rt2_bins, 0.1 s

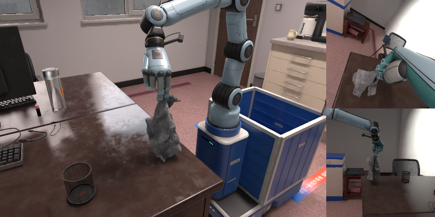R 756 172 252, 0 -1 -100, 39 92 -1, 0, tips 17 49 148, 29 59 149, 7 57 149, -12 51 67, -26 49 61. Camera 1109 771 558, -46 -77 -45, -86 51 0

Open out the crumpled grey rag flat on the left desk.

0 128 130 128 128 128 133 255 128 128 128 128 128 128 128 128 128 128 128 128 128 128 128
